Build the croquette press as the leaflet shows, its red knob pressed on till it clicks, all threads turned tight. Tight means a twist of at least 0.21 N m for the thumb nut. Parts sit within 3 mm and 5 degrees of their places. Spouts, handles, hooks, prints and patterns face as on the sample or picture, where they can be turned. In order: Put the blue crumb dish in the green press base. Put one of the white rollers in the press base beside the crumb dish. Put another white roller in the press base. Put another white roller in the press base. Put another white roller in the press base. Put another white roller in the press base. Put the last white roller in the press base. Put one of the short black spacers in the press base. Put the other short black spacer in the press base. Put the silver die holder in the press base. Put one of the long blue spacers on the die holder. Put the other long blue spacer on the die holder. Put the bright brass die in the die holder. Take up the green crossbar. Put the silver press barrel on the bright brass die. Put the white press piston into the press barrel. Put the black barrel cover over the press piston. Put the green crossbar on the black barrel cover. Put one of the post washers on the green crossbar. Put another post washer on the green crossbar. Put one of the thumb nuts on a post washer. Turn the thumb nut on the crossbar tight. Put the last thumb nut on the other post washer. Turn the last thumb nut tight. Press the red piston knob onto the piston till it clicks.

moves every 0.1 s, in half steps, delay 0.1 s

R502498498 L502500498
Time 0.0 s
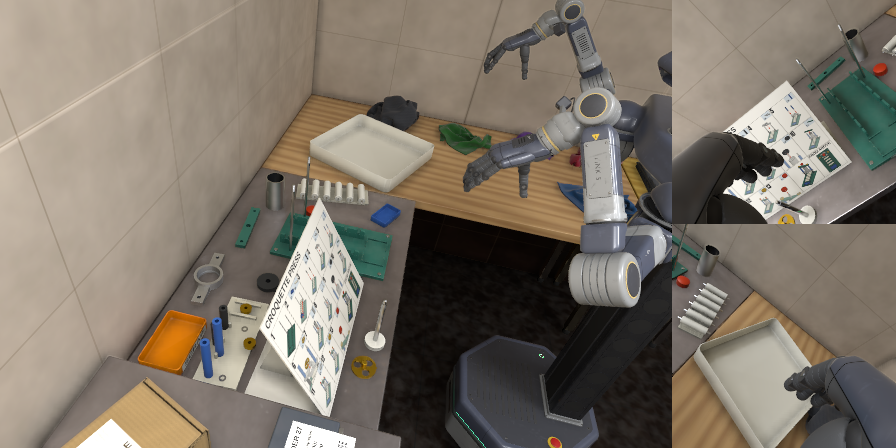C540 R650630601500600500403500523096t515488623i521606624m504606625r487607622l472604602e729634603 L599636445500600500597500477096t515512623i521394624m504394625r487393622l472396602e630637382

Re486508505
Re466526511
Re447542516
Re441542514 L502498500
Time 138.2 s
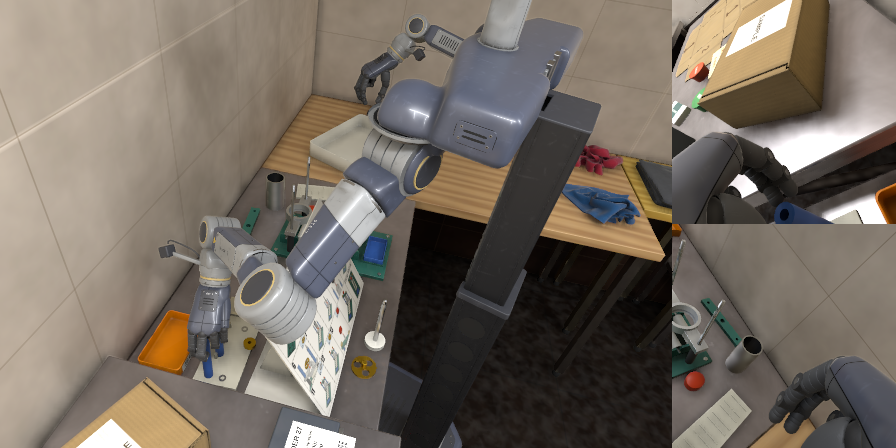C540 R544652577500600500403500478027t515526624i524568626m506568625r490540566l478539560e635615550 L453713391500600500507500600033t515477624i523429626m507429625r490460566l479461560e492637356

L501512498
hold
hold
hold
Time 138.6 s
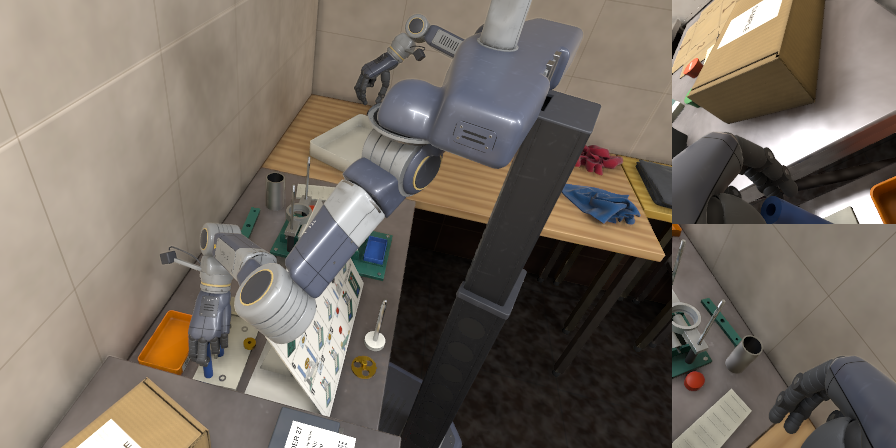C540 R544652577500600500403500478027t515526624i524568626m506568625r490540566l478539560e635615550 L453716391500600500507500600033t515477624i523429626m507429625r490460566l479461560e491637356

Lt500491500i500510500m500509500
Lt500496500i500504500m500502500
Lt501489497i500506498m500505498r500500498l500500499
Lt500496500i500506500m500505500r500501500l501500500
Li500504500m500504500r500500501l501500500
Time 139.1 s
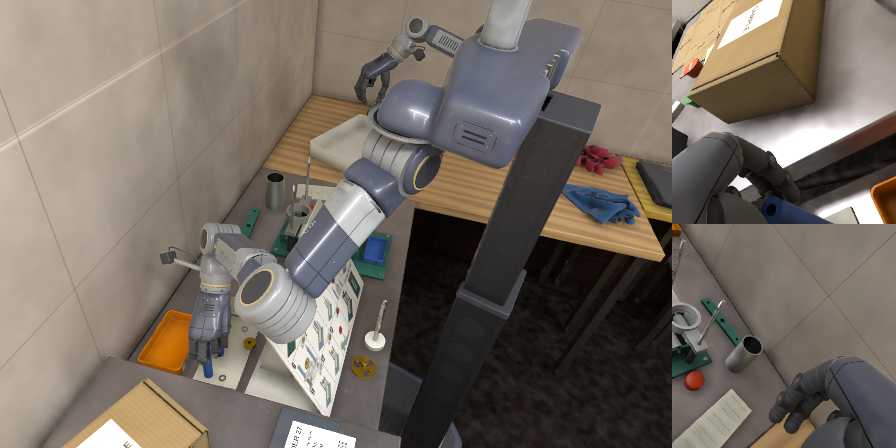C540 R544652577500600500403500478027t515526624i524568626m506568625r490540566l478539560e635615550 L453716391500600500507500600017t516468623i523437625m507435624r490460565l479461559e491637356

Lt500505501i500498500m500504501r500500501l500500501
Lt500497499i500503499m500502499
Lt501486496i499509498m499506498r500500497l500500498
Lt502478492i498513496m499509495
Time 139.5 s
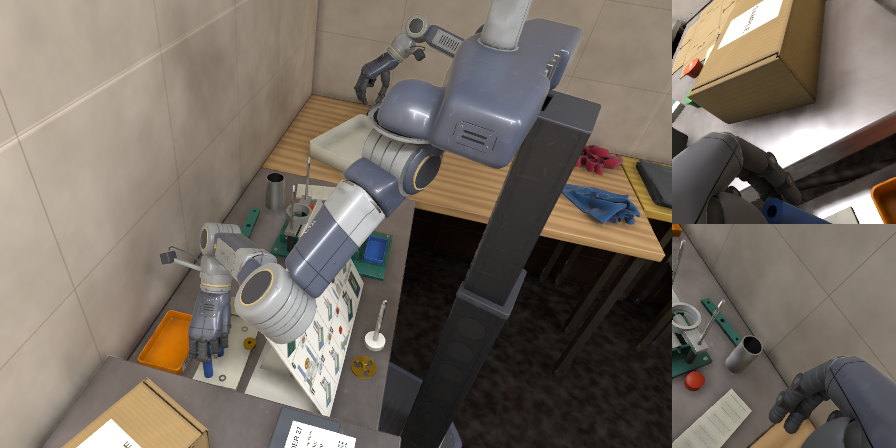C540 R544652577500600500403500478027t515526624i524568626m506568625r490540566l478539560e635615550 L453716391500600500507500600015t515469624i524439625m507440625r490460566l479461560e491637356

Lt502484495i498509497m499507497r500500497l501500497
Lt501484495i498510497m500508497r500500497l501499497
Lr500500497
L503492500r500500497l500500498
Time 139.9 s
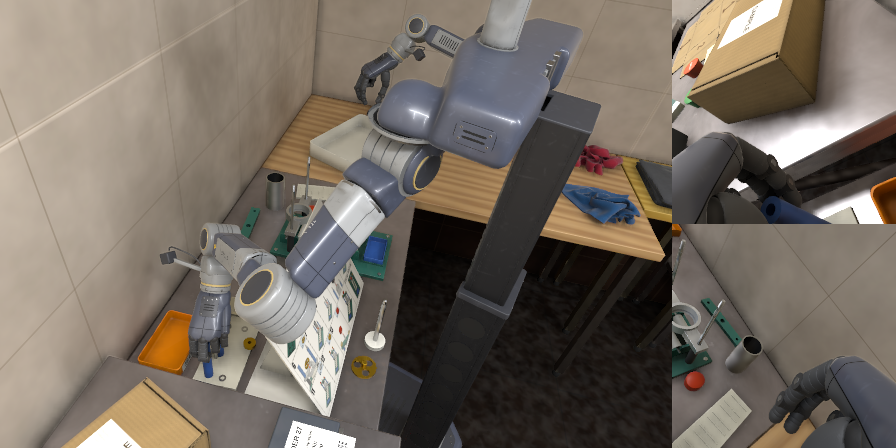C540 R544652577500600500403500478027t515526624i524568626m506568625r490540566l478539560e635615550 L453716391500600500507500600011t515466624i524441625m506441624r490460562l479460556e491637356

L503478500t501483494r500500497l500500498
L501470498t501482493i498510496l500500498
L501468498i498511496m500508496r500499497l500499498
L501474498t501481493l500499498
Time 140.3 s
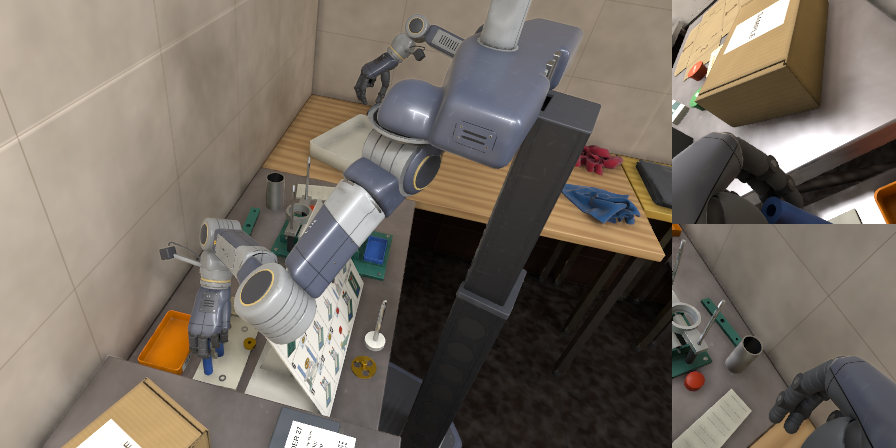C540 R544652577500600500403500478027t515526624i524568626m506568625r490540566l478539560e635615550 L453711391500600500507500600011t515466624i524441625m506441625r490460559l479460553e491635355

hold
Lm499509496r500499499l500499499
Lt502480493i498512496
Lr499498499
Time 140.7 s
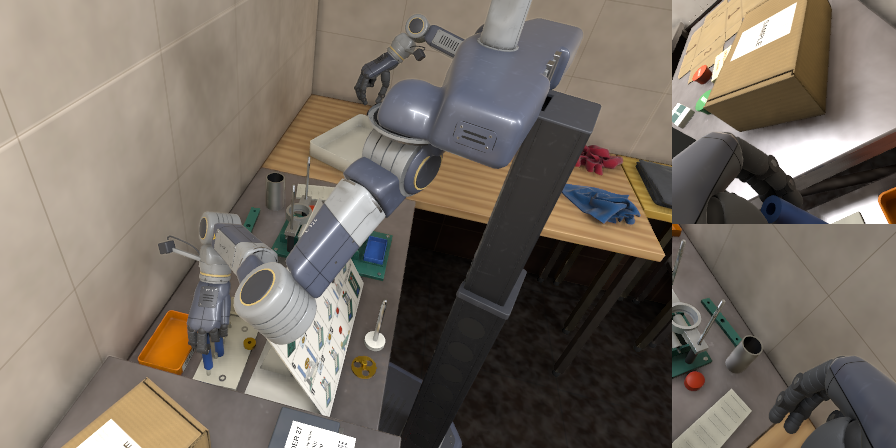C540 R544652577500600500403500478027t515526624i524568626m506568625r490540566l478539560e635615550 L453709391500600500507500600010t515466624i524441625m506441625r490459557l478459551e491634355

hold
Lt502479492i497512495m500510495
hold
L503500500t502478492i497513495
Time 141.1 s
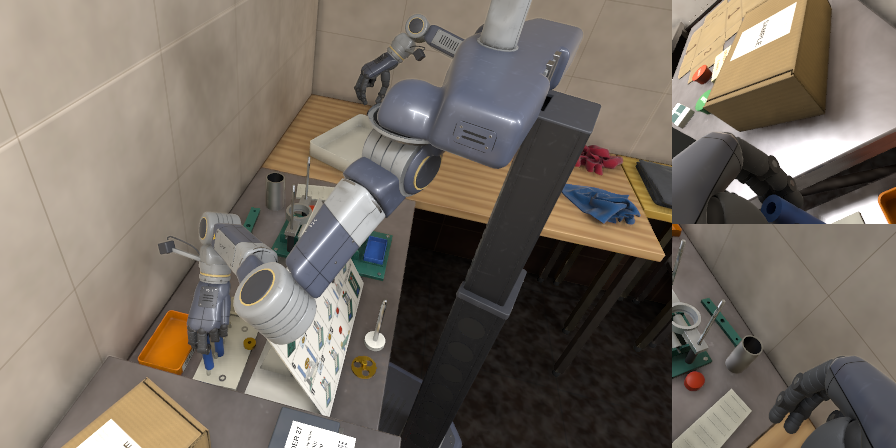C540 R544652577500600500403500478027t515526624i524568626m506568625r490540566l478539560e635615550 L453709391500600500507500600010t515466624i524442625m505441625r490457556l478458551e491634355

hold
hold
hold
L491470511500510500500e483480502
L481440526500522500500e471466504
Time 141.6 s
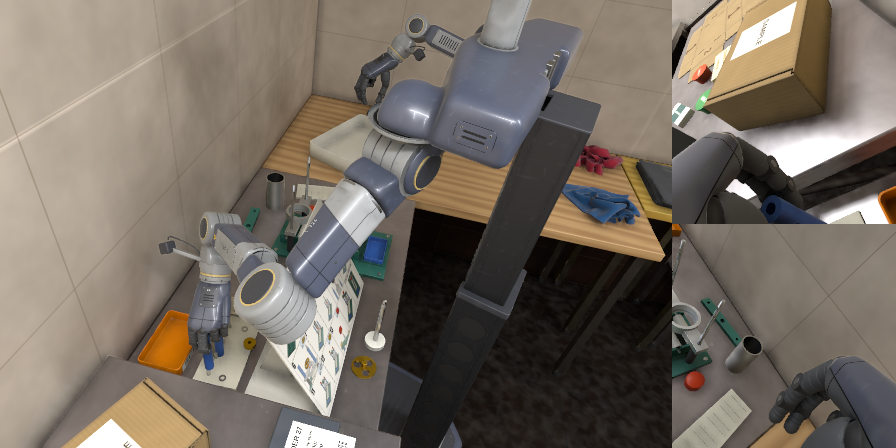C540 R544652577500600500403500478027t515526624i524568626m506568625r490540566l478539560e635615550 L453708391500600500508500600010t515466624i524441625m505441625r490457556l478458551e490633355

L471430544499530502500e462464515
L466430560499532502500e454464527
L474434575500534500500e451468537
L492438584500536500500e450468547
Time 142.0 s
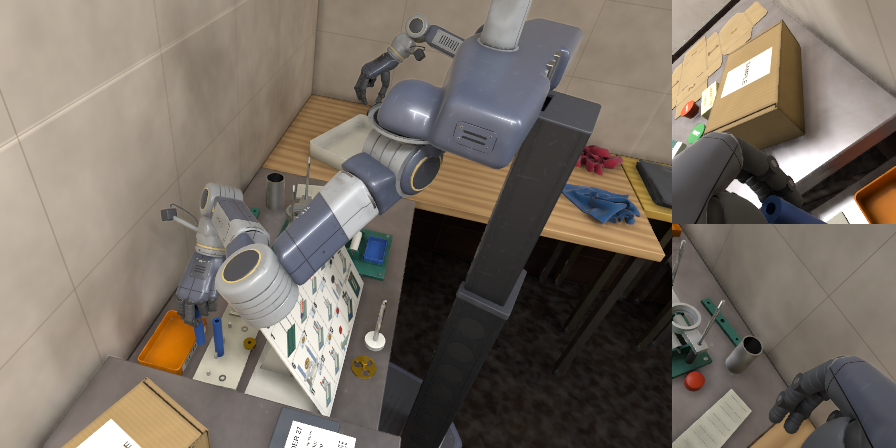C540 R544652577501600500403500478027t515526624i524568626m506568625r490540566l478539560e635615550 L446691405500600500533500594010t515466624i524441625m505441625r490457556l478458551e481625360

L507444589500536500500e445450553
L518450591500536500500t501479491e442432561
L528454591500536500500e445430572
L536458590500534500500e454436574
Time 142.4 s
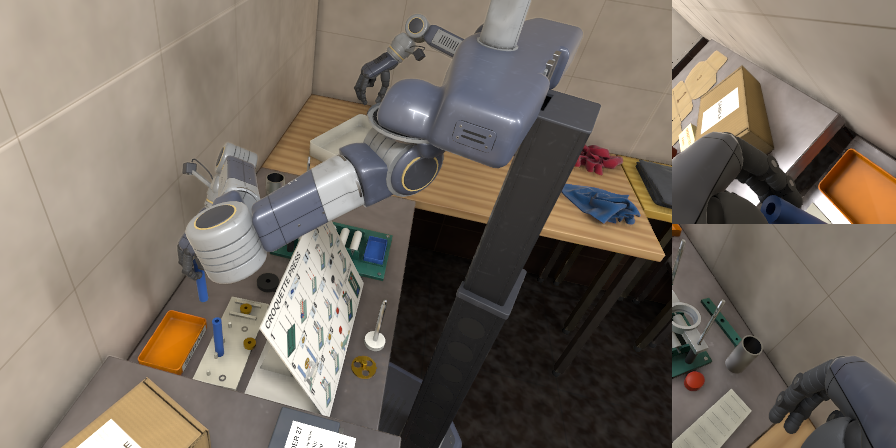C540 R544652577501600500403500478027t515526624i524568626m506568625r490540566l478539560e635615550 L448681423499600499555501583010t515466624i524441625m505441625r490457556l478458551e468612373

L539462590502534501500e463440581
L541464591502536501500e472452583
L542464590500536500500e478448586
L545466590500534500500e485460589
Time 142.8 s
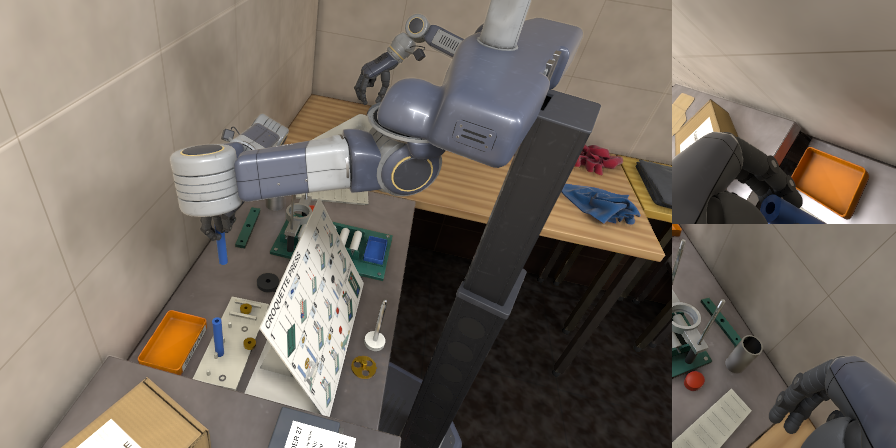C540 R544653577500600500403500478027t515526624i524568626m506568625r490540566l478539560e635615550 L457672446498600499578502563010t515466623i524441625m505441625r490457556l478458551e462600392

L545468590500534500500e493462586
L545470590501536498500e502460588
L545472590501536498500e506470580
L545472590502536501500e510482576
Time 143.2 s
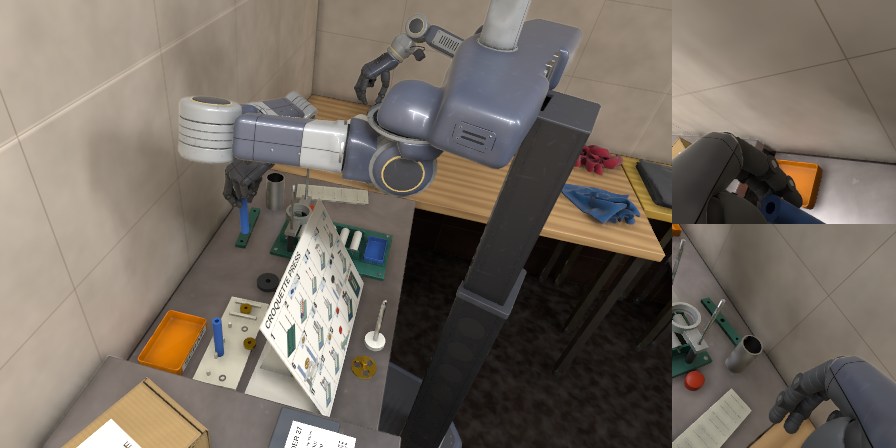C540 R544652577500600500403500478027t515526624i524568626m506568625r490540566l478539560e635615550 L466666464498600499590502543010t515466623i524441625m505441625r490457556l478458551e462592411

L545474590502536501500e515488575
L546474591500534500500t501479492i498514494e518490572
L548474589500534500500e522490570
L548476589502536501500e524490565
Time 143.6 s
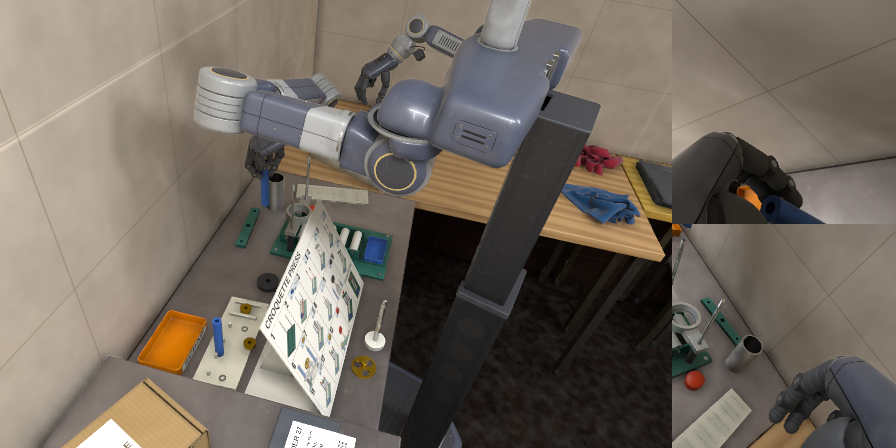C540 R544652577500600500403500478027t515526624i524568626m506568625r490540566l478539560e635615550 L478659488498600499599502514009t515466623i525443625m505441625r490457556l478458551e466589428

L548476589503536500500e528494563
L548476589503536500500e531492560
L548478589502536501500e534494559
L549480588502534501500e535494555
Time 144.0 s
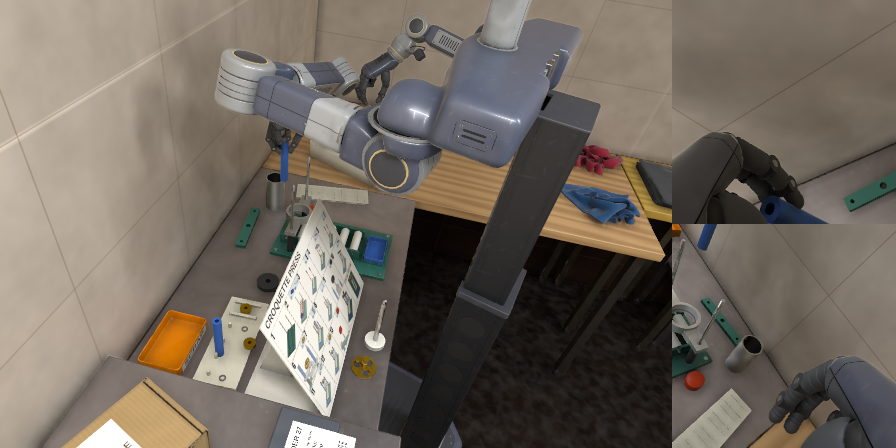C540 R544653577500600500403500478027t515526624i524568626m506568625r490540566l478539560e635615550 L487655506498600501599503489009t514466623i525443625m505441625r490457556l478458551e473588442

L551484589503534500500e536506554
L548486589503534500500e536518551
L541498573500526500500e534518544
L530508554502516501500e530516536
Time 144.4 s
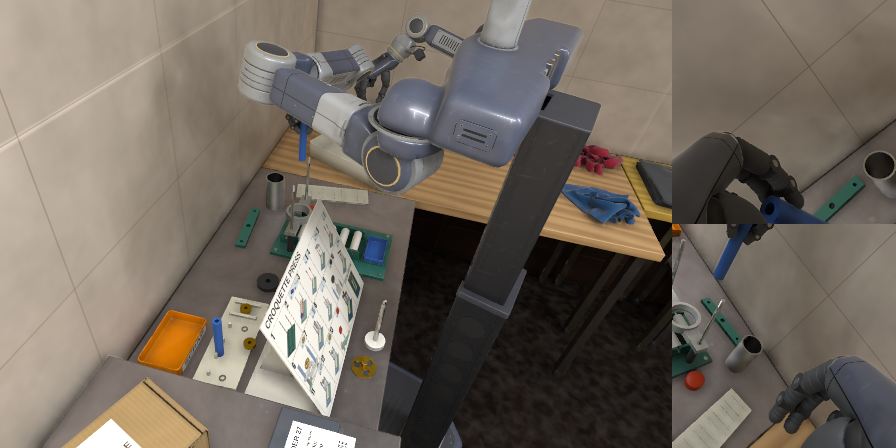C540 R544652577500600500403500478027t515526624i524568626m506568625r490540566l478539560e635615550 L497652526498600501594503465009t514466623i525443625m505441625r490457556l478458551e481590453

L517508527503508500500e517510520
Le503500503
hold
hold
